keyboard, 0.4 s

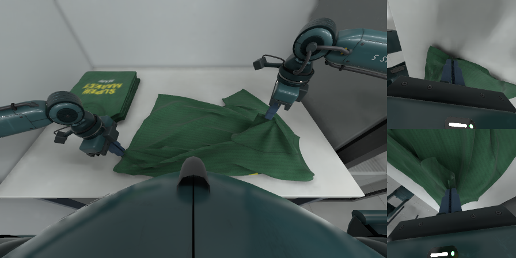R 237 324 311, 0 100 0, 47 0 88, 3. L -251 434 243, 18 98 2, -3 -1 100, 4. Base. Head 0 52. Camera 1279, 0 79 61, 100 0 0

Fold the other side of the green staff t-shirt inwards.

R> x3 L> a2 r25 s1 z2
